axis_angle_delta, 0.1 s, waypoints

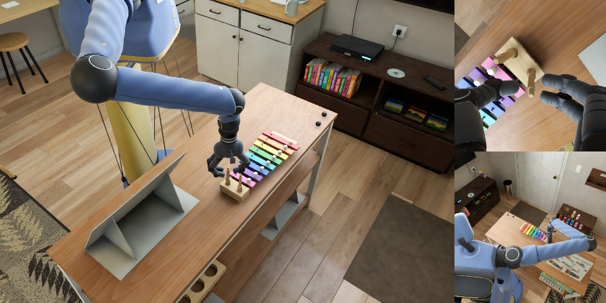R 541 -546 107, 0 0 -100, -95 -31 0, 33, tips 0 -29 159, 15 26 160, -15 27 160. Base. Camera 701 -1465 1131, -13 71 -70, 98 18 1

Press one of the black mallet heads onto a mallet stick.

position: 1.7 3.3 5.0; rotation: -0.05 0.91 -0.42 0.5; gripper: 3.4; thumb: 0.0 -0.1 0.0; index: 0.0 0.1 0.0; middle: 0.0 0.1 0.0
base: 0.0 0.0 0.1
